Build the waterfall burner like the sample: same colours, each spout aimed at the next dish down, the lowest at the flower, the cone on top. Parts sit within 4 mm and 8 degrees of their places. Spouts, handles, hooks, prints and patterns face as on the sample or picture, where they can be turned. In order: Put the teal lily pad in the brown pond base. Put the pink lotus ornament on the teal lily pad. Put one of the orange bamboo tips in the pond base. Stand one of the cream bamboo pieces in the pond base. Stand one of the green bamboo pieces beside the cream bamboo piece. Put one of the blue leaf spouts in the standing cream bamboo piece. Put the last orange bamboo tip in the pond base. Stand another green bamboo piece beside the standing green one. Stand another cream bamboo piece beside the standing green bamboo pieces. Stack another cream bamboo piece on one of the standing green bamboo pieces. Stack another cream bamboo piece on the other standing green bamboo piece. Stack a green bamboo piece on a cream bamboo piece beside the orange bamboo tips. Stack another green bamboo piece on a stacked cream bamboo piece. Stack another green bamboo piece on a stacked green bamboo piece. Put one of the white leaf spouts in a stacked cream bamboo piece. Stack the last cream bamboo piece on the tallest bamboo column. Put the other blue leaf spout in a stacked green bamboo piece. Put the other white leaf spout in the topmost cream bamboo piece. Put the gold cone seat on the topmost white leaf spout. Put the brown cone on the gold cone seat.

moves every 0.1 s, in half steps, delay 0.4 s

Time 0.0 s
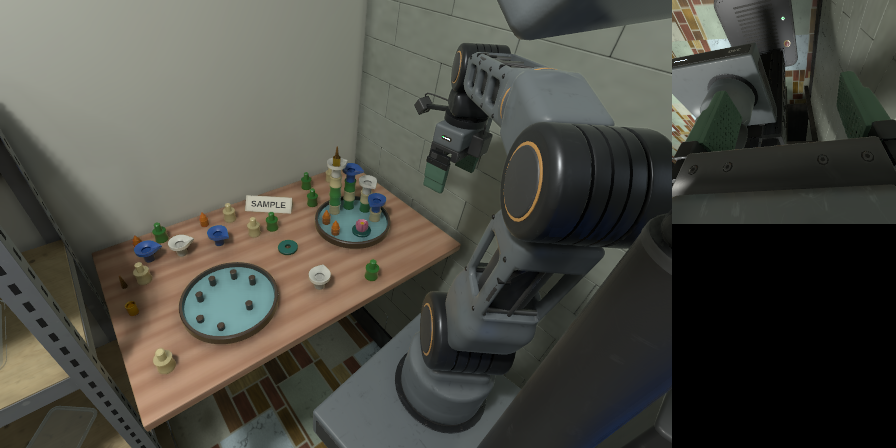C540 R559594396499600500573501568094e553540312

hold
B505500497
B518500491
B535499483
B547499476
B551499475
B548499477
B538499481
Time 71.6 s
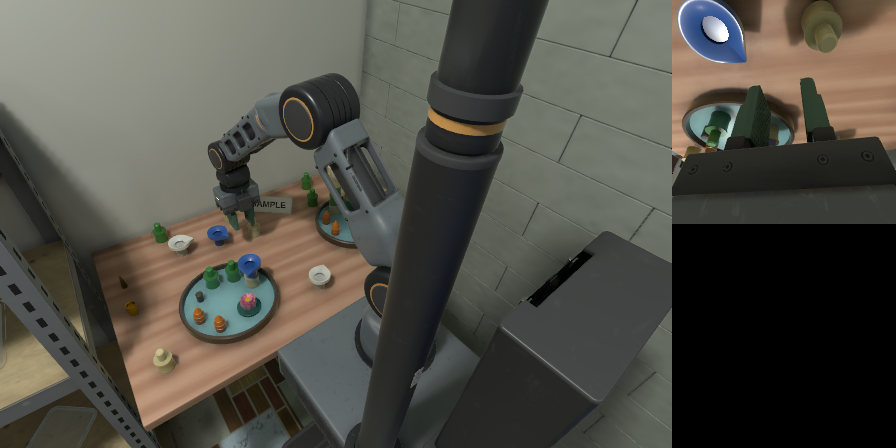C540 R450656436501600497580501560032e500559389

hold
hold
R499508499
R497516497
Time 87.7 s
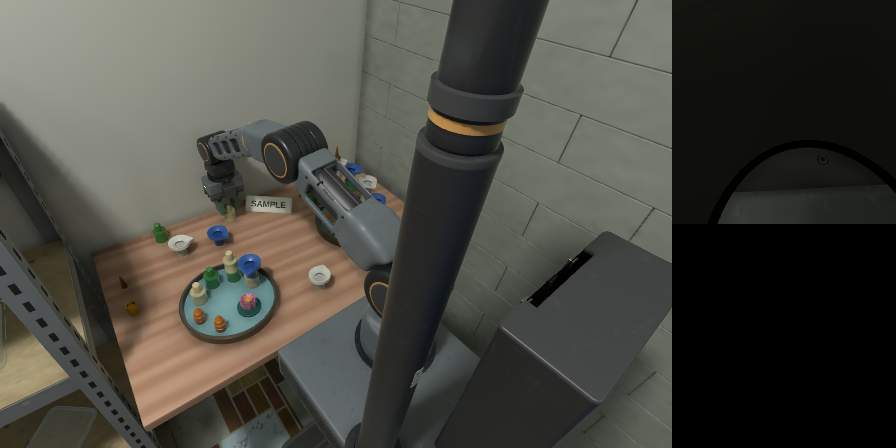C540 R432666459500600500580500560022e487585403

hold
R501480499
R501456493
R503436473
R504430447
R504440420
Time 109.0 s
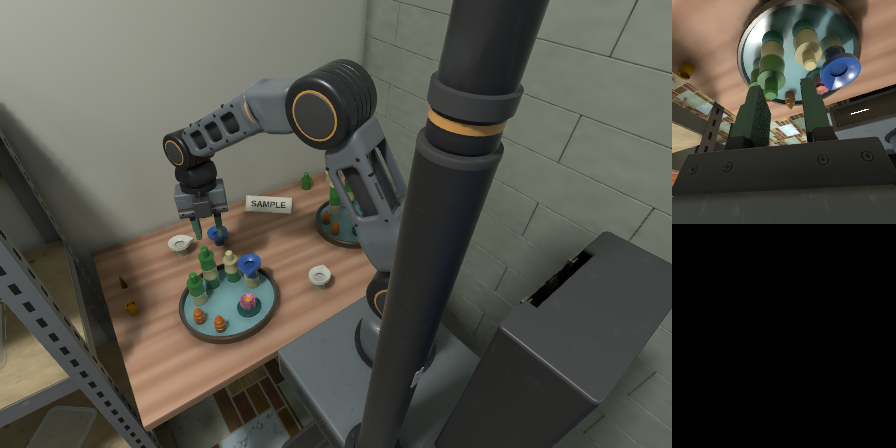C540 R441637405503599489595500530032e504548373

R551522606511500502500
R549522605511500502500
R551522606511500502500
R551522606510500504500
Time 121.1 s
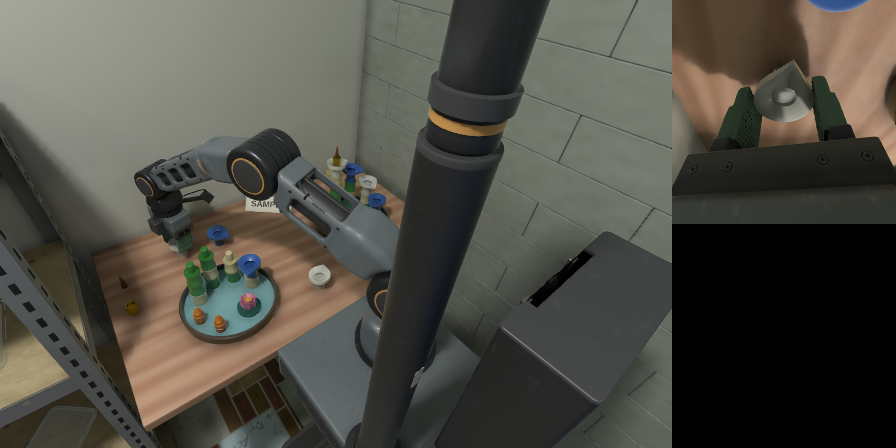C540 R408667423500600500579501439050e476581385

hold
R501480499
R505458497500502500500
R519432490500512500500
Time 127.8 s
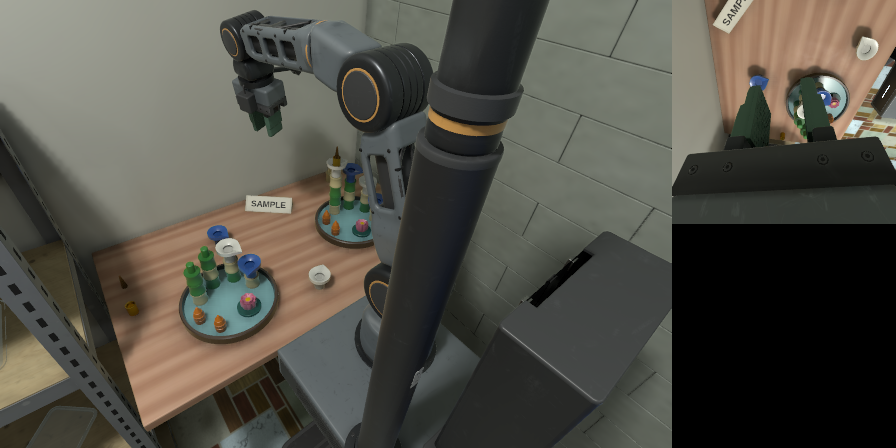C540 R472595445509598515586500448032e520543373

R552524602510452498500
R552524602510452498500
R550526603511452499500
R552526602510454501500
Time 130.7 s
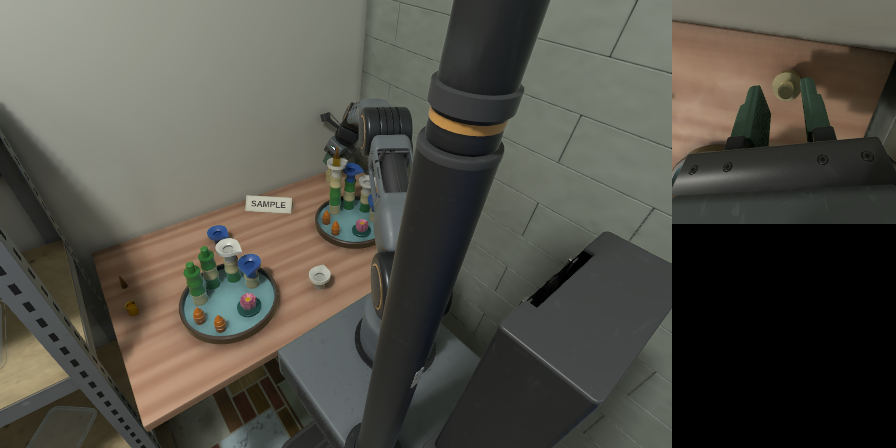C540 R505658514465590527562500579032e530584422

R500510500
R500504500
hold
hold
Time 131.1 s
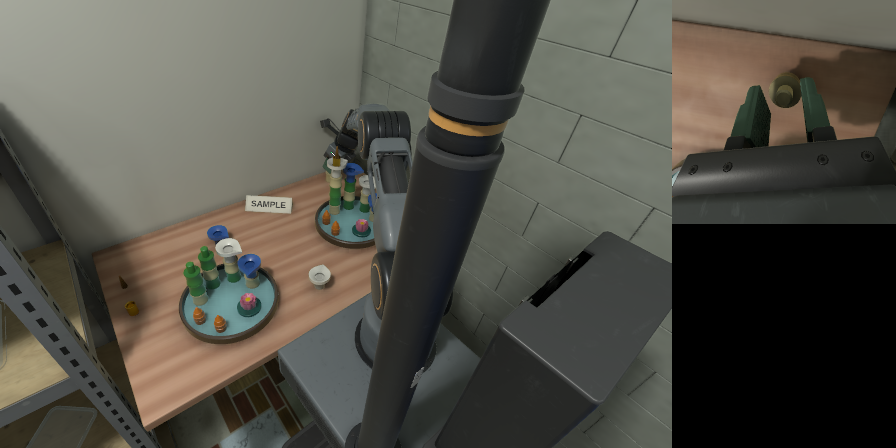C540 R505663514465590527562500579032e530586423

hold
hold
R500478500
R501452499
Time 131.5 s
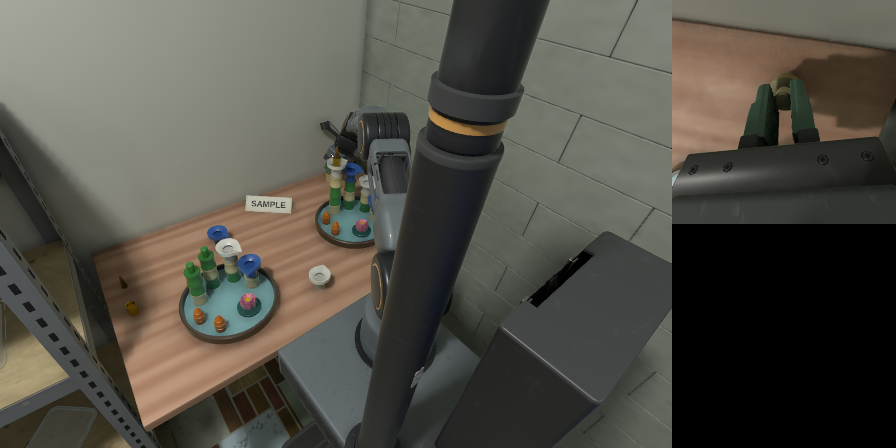C540 R505664514465590527562500579015e530586423

R501420499
R501400499
R500388500
R501388499
R500388500
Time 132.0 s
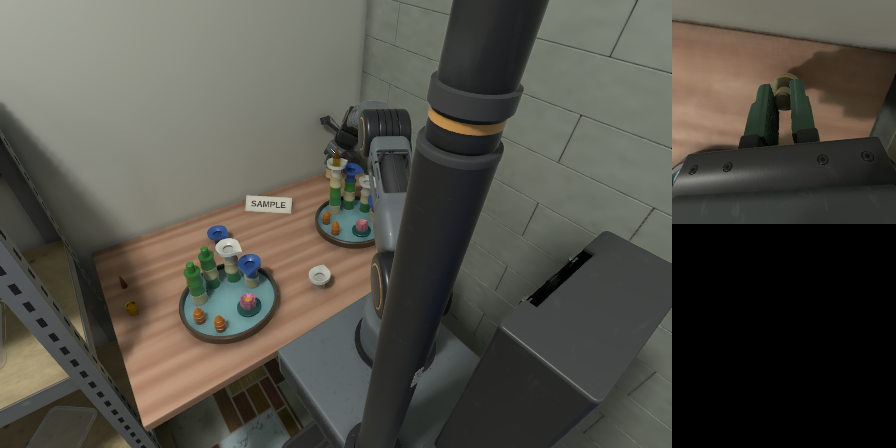C540 R505656514465590527562500579015e530582421

R499388499
R498390496
R495392490
R484410470
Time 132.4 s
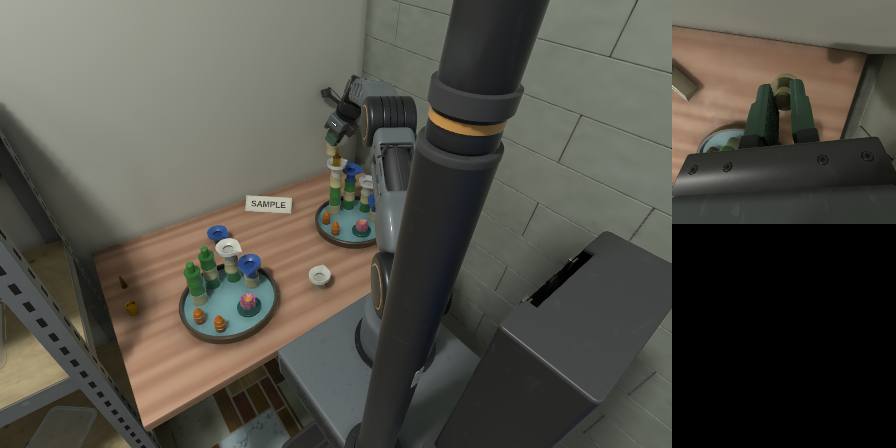C540 R505632514465590527561500579015e531575417

R468430448
R456462423
R448486411
R444506403
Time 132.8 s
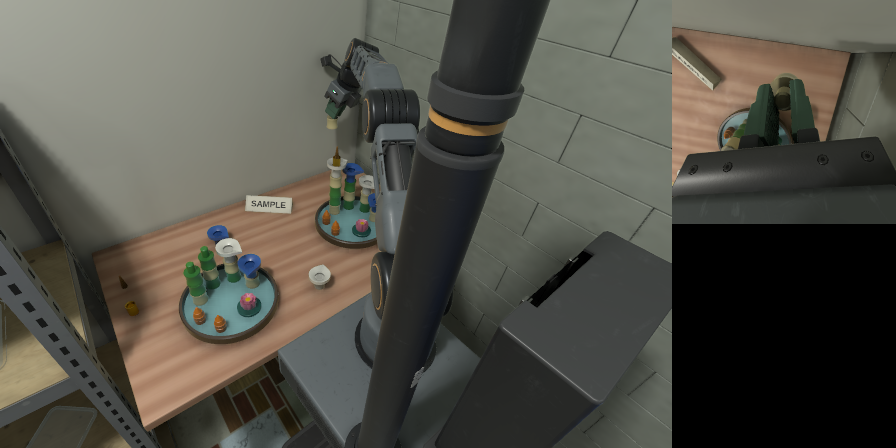C540 R504610511465590527561500579015e530569413

R444514403
R444518403
R444518403
R445518406
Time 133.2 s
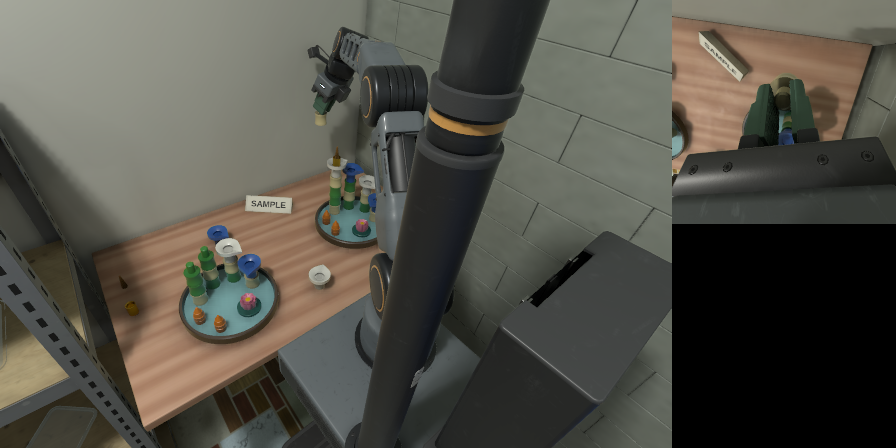C540 R494606494465590527562500579015e528554397

R445518406
R444516403
R444516403
R445516406
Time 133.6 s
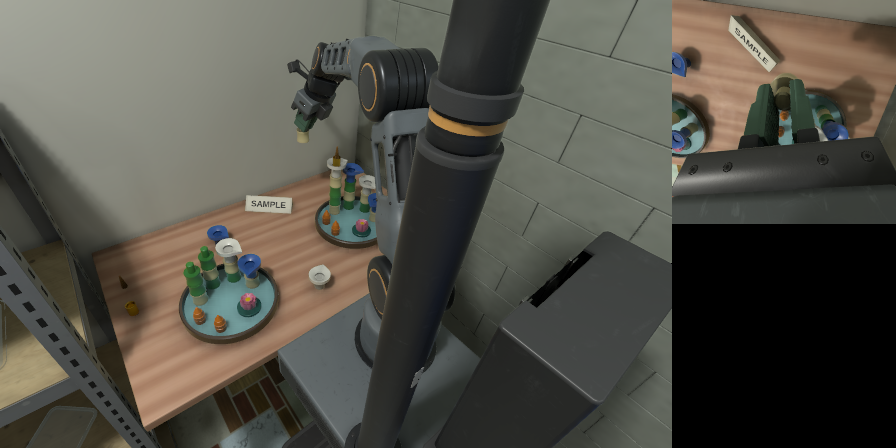C540 R482610473465590527562500579015e527545382

R443518404
R444516403
R446516404
R445516406
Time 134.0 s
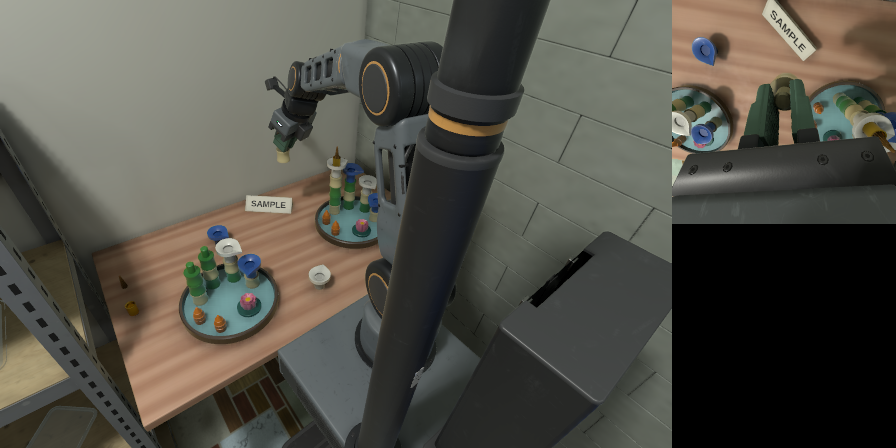C540 R471614453466590527562500579015e527541369

R443518404
R443516404
R445516406
R443516404
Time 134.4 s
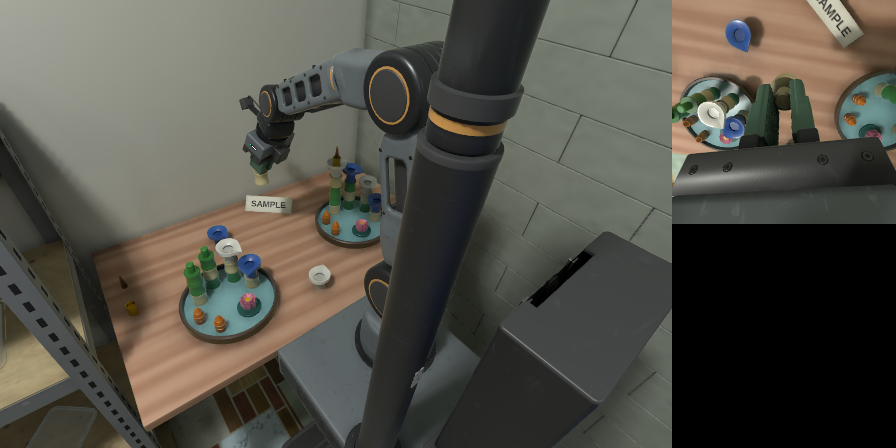C540 R460617433466590527562500579015e528539361

R443518402
R444518403499498501500
R445518406
R448518411499500501500
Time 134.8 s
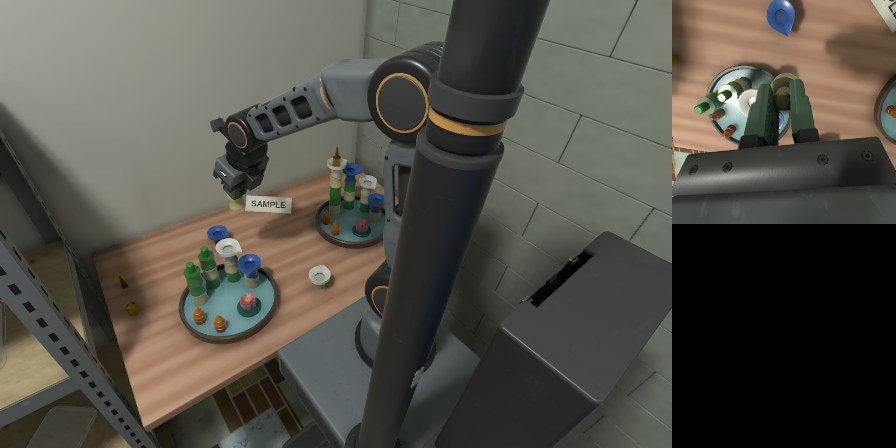C540 R448621412466590527562499579015e528538357

R451518419
R462516437
R475512459
R489508479
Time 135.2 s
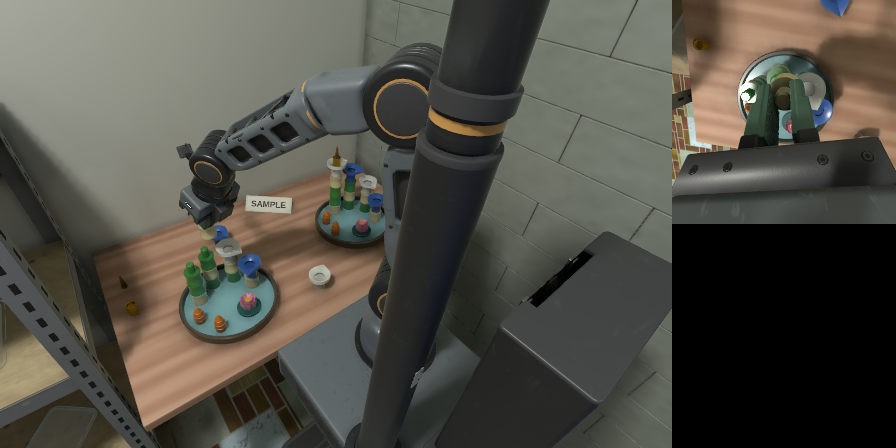C540 R437625393466590527561500579015e525539355

hold
hold
hold
R501506501
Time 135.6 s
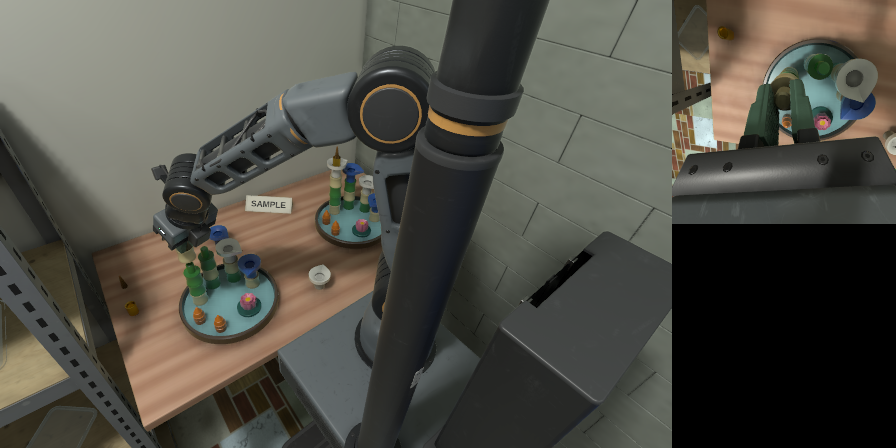C540 R432628383465590527561500579015e520540354

R504516501
R504524501
R503528500
R500530500
R500530500
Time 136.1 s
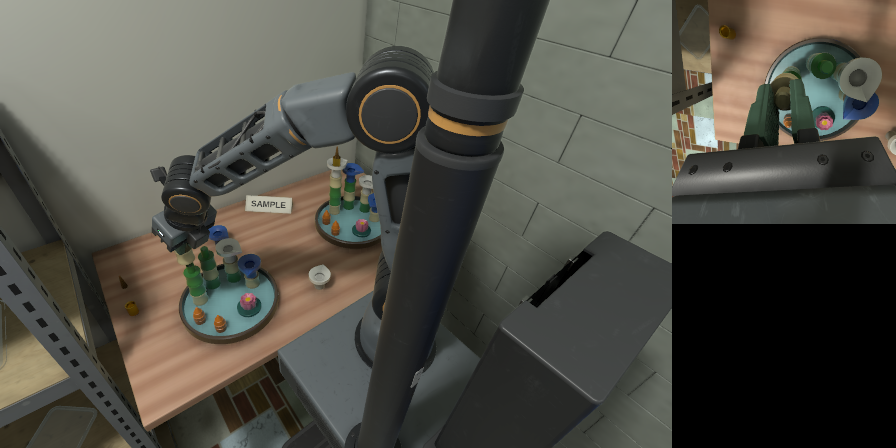C540 R432629383465590527561500579015e520540355

R501524501
R501514501
R500504500
hold
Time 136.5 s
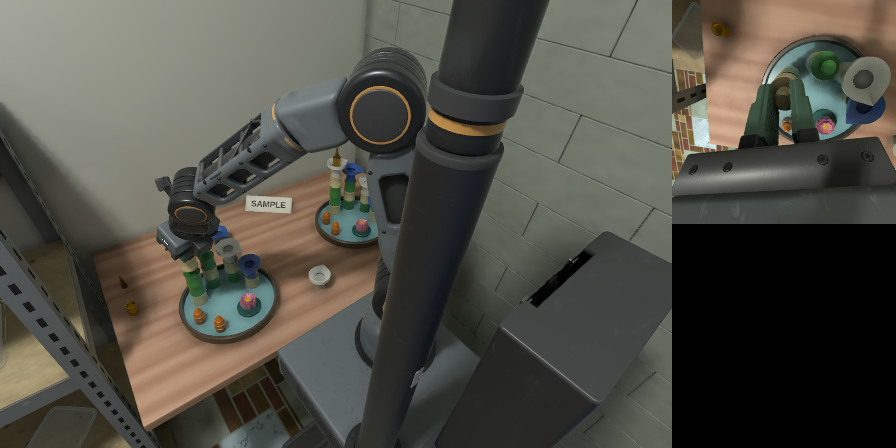C540 R432635383465590527561500579015e517541355

hold
R500500500500500500511
hold
hold
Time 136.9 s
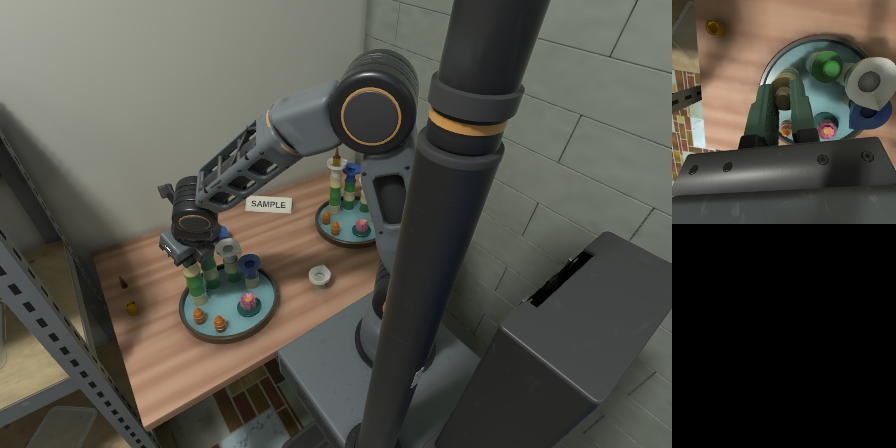C540 R432637383465590527561500579015e516541356

hold
hold
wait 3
R500474500
R500450503500500500540
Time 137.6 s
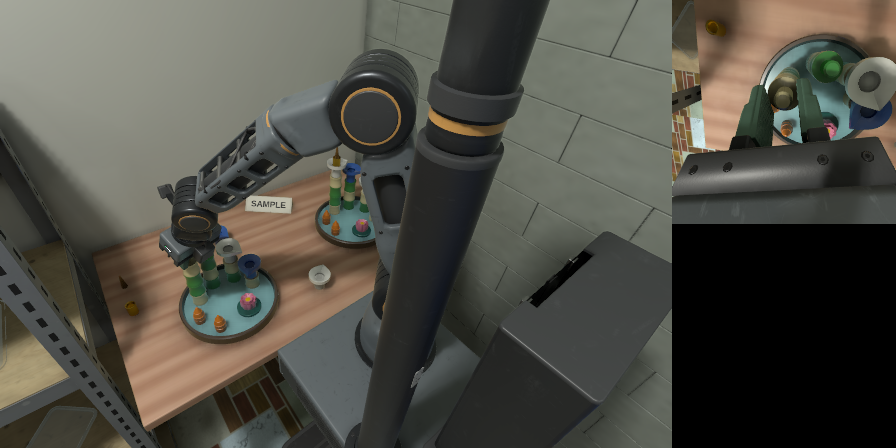C540 R432637383465590527561500579026e516541356

R500442518499498499500
R500452540498494496500
R497482570494488492500
R496508595491482486500
R494532607487476481500
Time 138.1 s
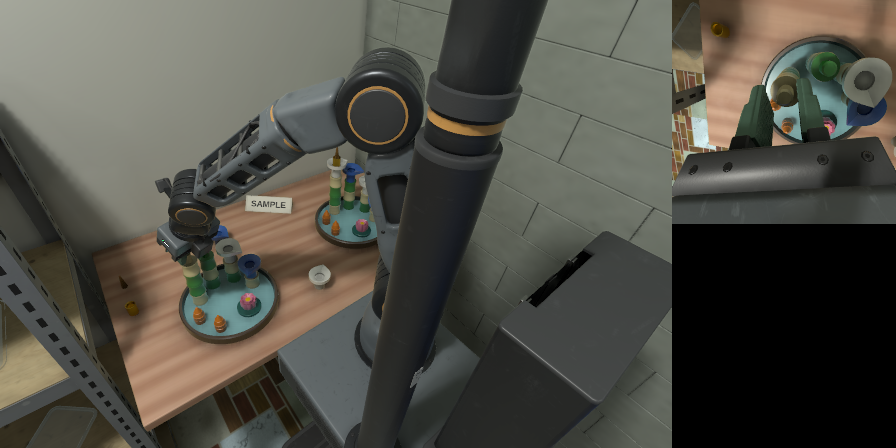C540 R432631383465590527561500579026e520540355

R495542605489470477500
R498546605490468475500
R498548605490468475500
R499558598491470476500
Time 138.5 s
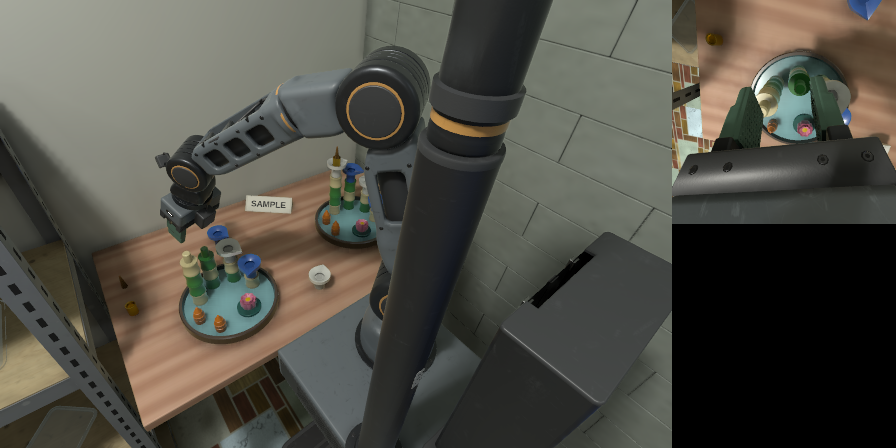C540 R431628399470594519553500585056e513542362

R500570588494470476500
R500582567497474479500
R500588545497478482500
R500574521498486487500
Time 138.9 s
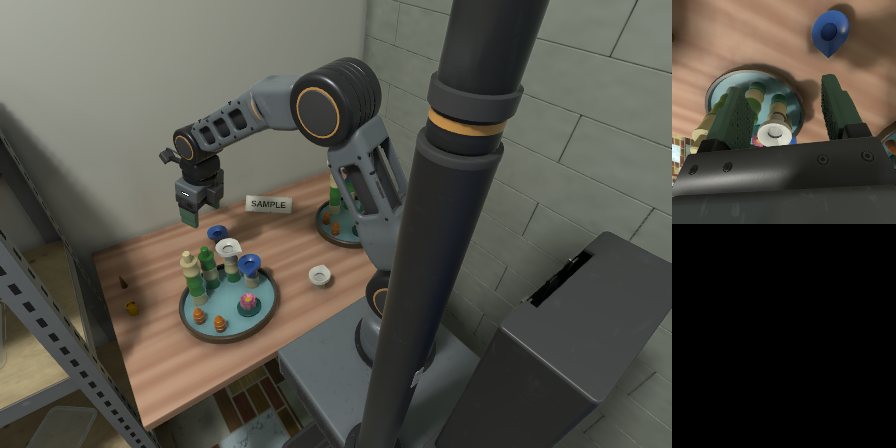C540 R430638421484599505533501594066e499553378

R502552507501492493500
R501526499
hold
R500500500500500500500
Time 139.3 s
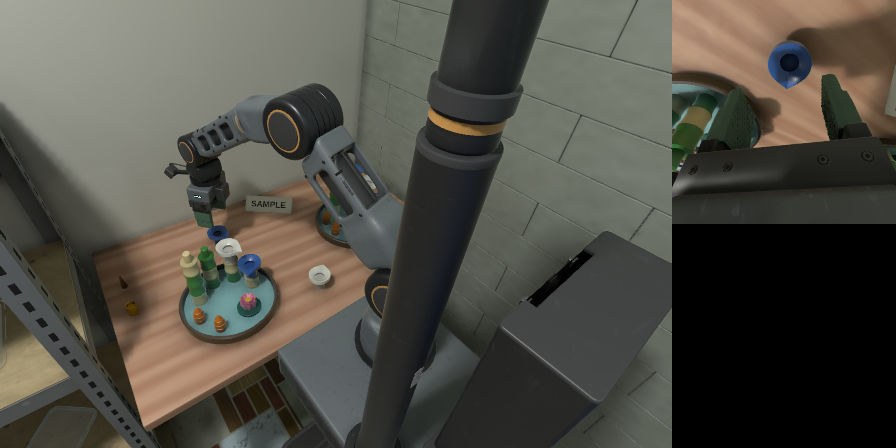C540 R430655433498600500516501599066e490566388

hold
hold
R500508500
R500516500
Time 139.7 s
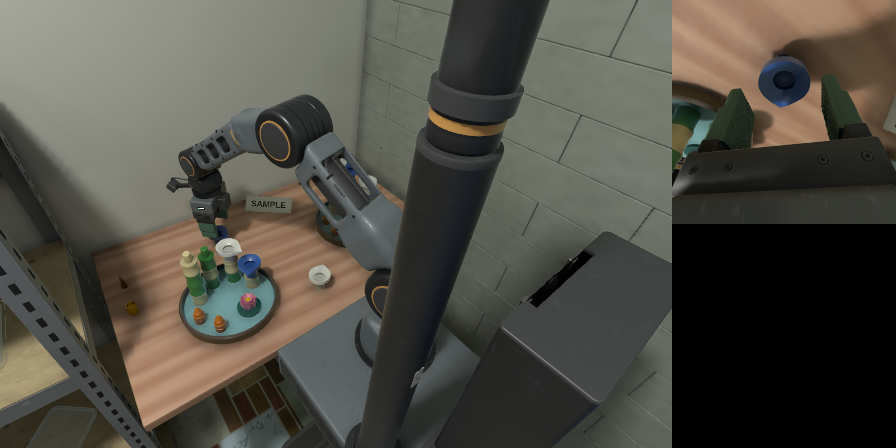C540 R430660433500600500514500599066e489568389

R500528500
R499532501500500500477
R500526500
R500512500
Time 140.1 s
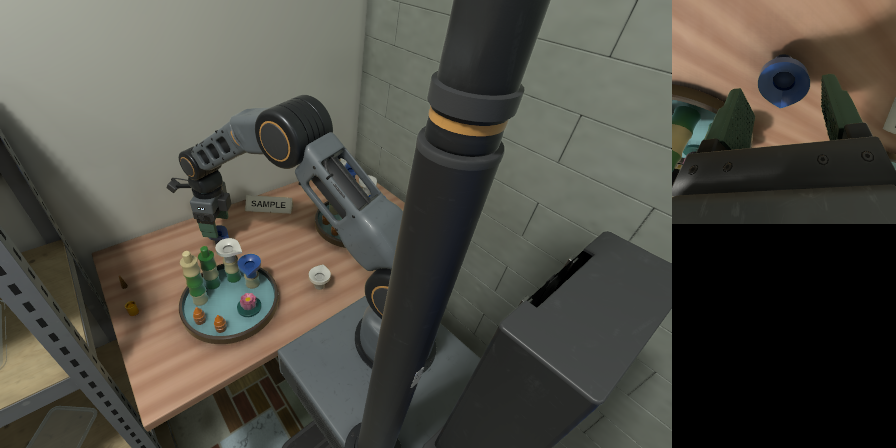C540 R430661433500600500514500599066e488568389

hold
hold
hold
hold
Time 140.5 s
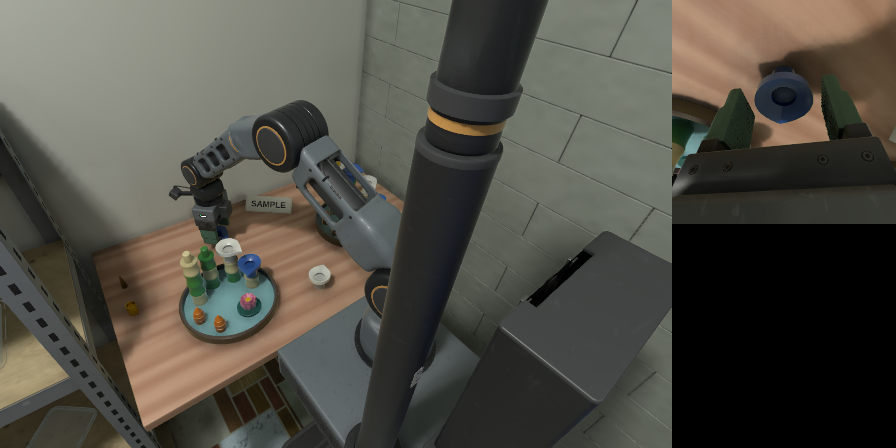C540 R430666433500600500514500599057e487571390

hold
R501500501500500500490
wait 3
R500480500
R500458497500498500500
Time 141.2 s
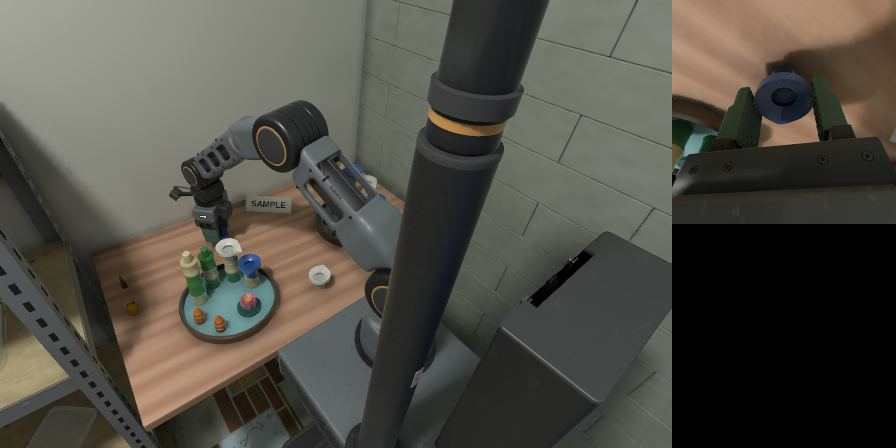C540 R430666434500600500514500599050e487571390

R501430490500490500500
R504416477500478500500
R507412458500464500500
R509418441500454500500
R510430426499446499500
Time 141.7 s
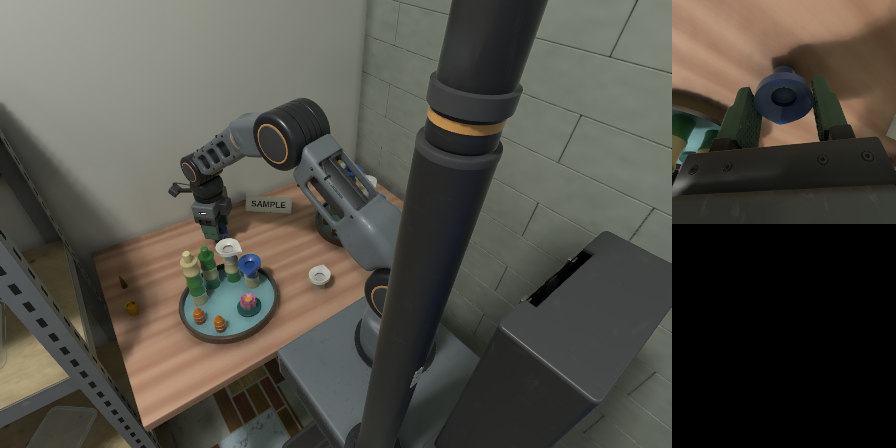C540 R430661433500600500512500599050e489567388

R512440417499442499500
R513448410499442499500
R514452408500444500500
R513458413500452500500
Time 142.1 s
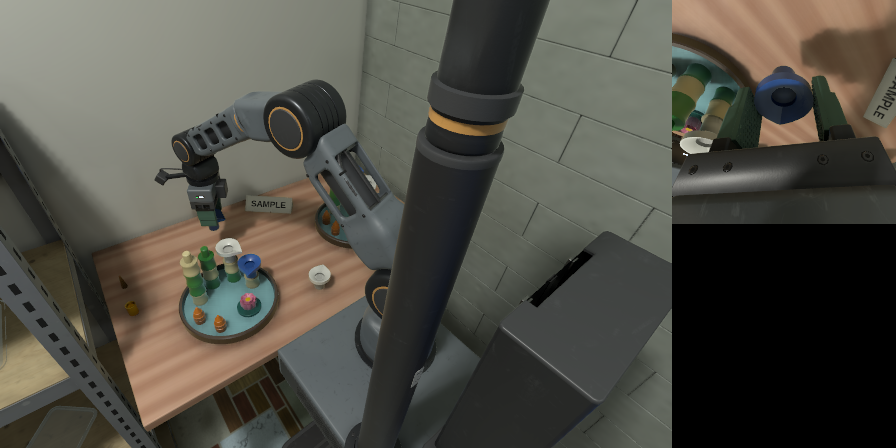C540 R432643424499600501485499599050e496555379

R511466424499462499500
R508482443499474499500
R505500464500486500500
R502506483500494500500
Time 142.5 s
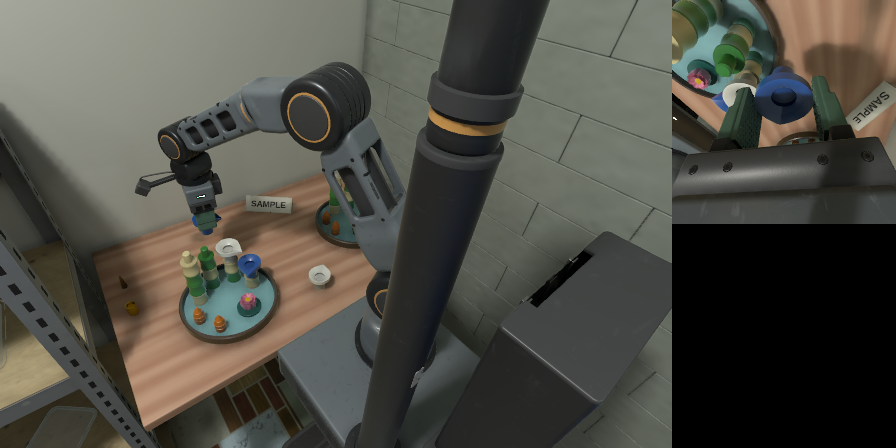C540 R435632405499600500447499585050e504547368

hold
hold
hold
R500508503
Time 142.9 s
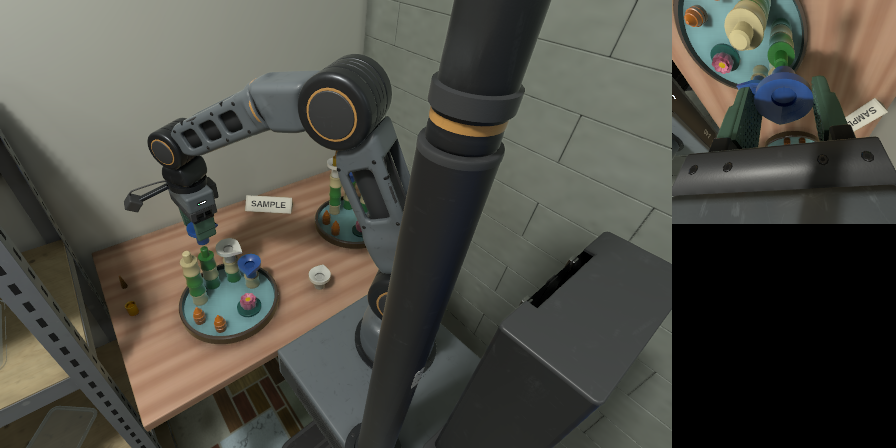C540 R437630395500600500433500574050e508545364

R499516504500498500500
R497522503
R499522501
R500522500
R500520500
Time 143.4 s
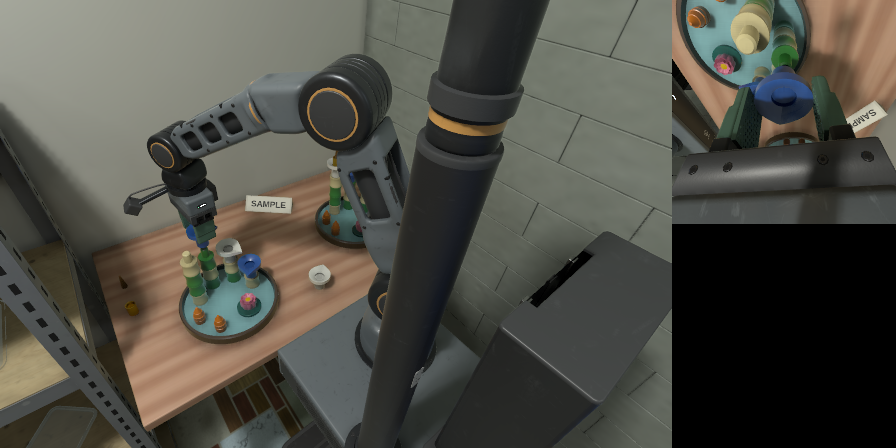C540 R437631395500600500433500574050e507545364

R500520500
R500520500
R500518500
R500512500
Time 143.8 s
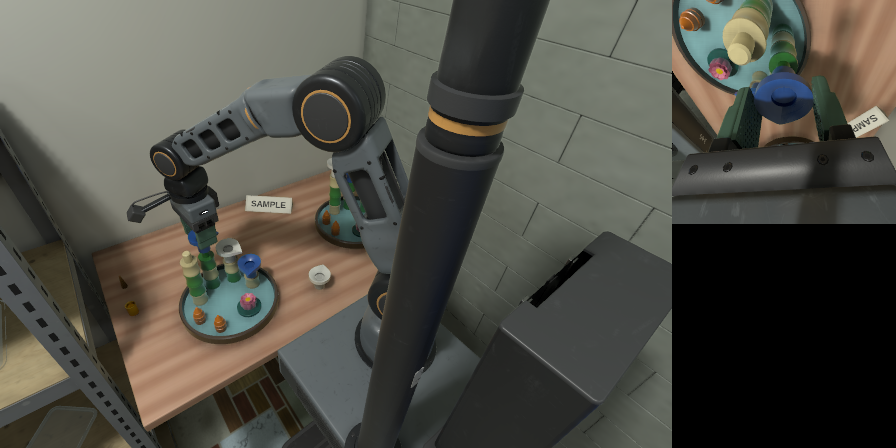C540 R436635395500600500432500574050e505546365

hold
hold
R500502500499500499510
R500500500
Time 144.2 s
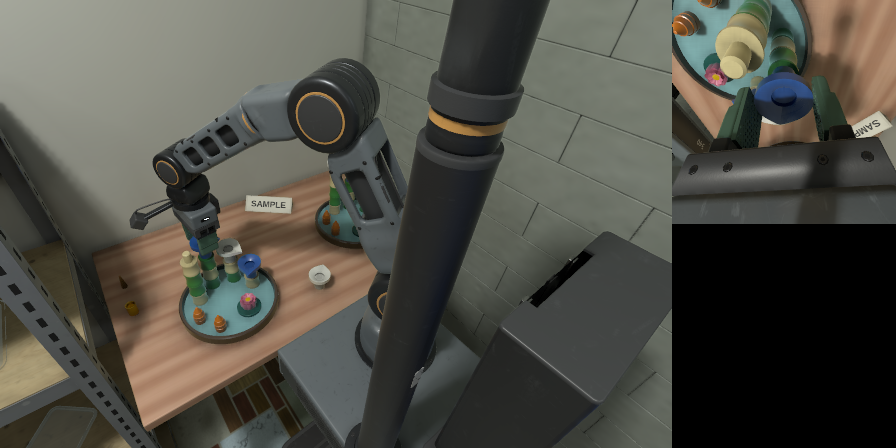C540 R436639395500600500432500574050e504547366

hold
hold
hold
hold
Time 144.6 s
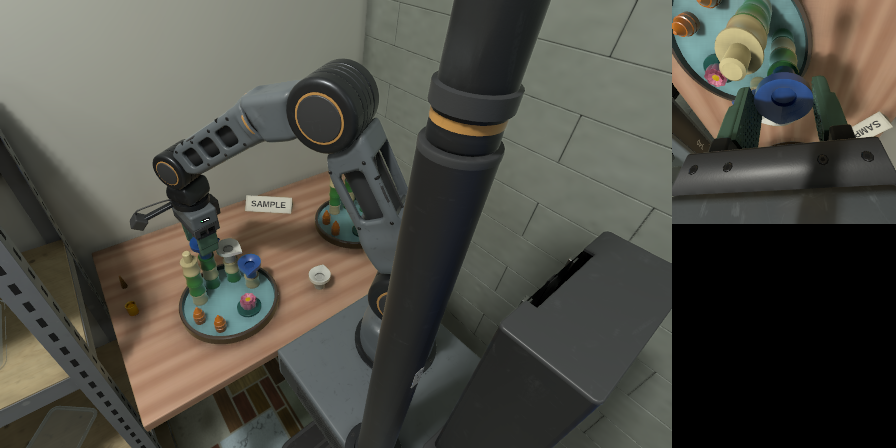C540 R436639395500600500432500574050e504547366

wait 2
R503480500
R508462499500500500506
R528458501500498503500
R554470502497494503500
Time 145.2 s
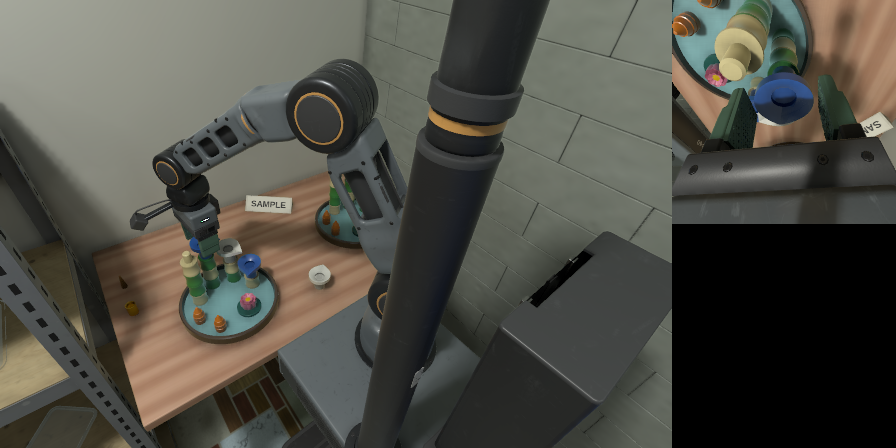C540 R436639395500600500432500574060e504547366

R580490504496490504500
R592510504495486506500
R600524505493482505500
R598528504492480506500
